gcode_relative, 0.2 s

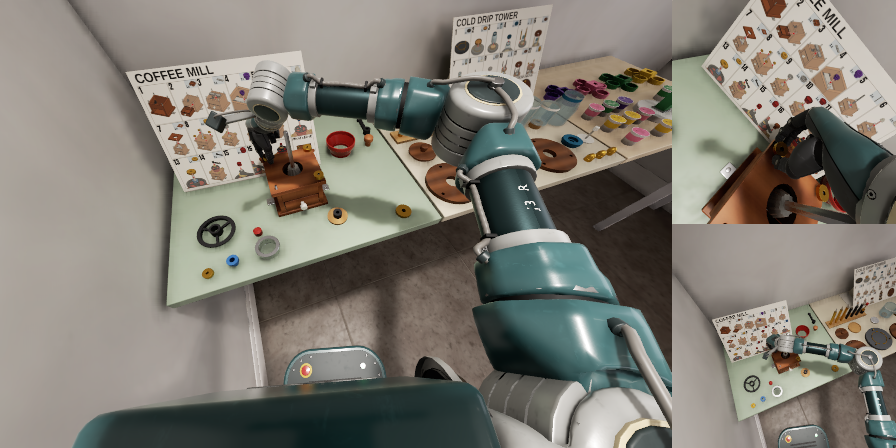R 604 143 119, 0 0 -100, 86 50 0, 19, tips 15 30 125, 24 63 126, 7 65 125, -10 40 67, -22 39 60. Base. Camera 124 -6 514, 54 -4 -84, -7 -100 0

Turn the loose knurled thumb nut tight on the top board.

G91 G1 X0.0 Y0.0 Z0.0 A0.0 B0.0 C0.0 S1.2
M100 (thumb) 3.0 22.0 -8.6
M100 (index) -1.7 -12.8 -2.8
M100 (middle) -0.5 -13.4 -4.9
M100 (ring) 0.0 0.0 -3.1
M100 (little) 0.8 0.0 -3.1
